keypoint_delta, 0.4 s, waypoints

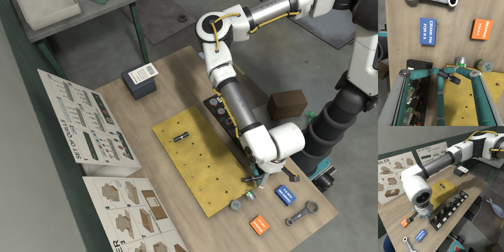R 214 890 296, -1 100 1, -98 -1 -19, 12, tips 0 -11 198, 12 7 199, -12 6 199. Base. Camera 946, -3 87 50, 100 4 0

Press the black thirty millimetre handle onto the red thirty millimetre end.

R438513512480501490505500513t500508498i482492493m517494494 B500500500
